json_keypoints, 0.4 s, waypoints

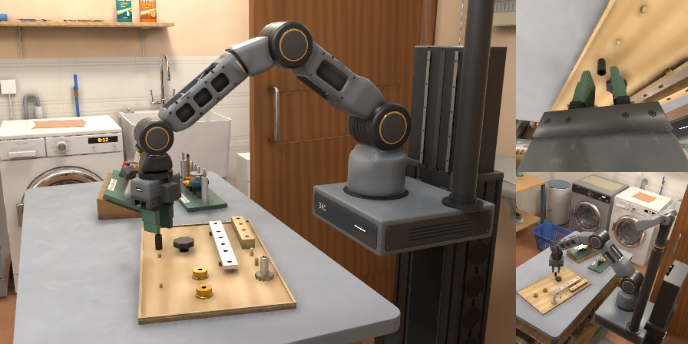R 602 2 65, 0 0 -100, -82 -57 0, 27. Base. Camera 804 1060 439, -36 -90 -24, -93 38 0
{"arm": {"points": [601.8, 2.4, 184.7, 621.2, 15.8, 64.7, 582.1, -11.1, 64.7]}, "base": [0.0, 0.0, 0.000]}

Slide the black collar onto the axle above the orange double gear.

{"arm": {"points": [602.6, 1.5, 157.0, 622.3, 15.0, 37.0, 583.2, -11.9, 37.0]}}
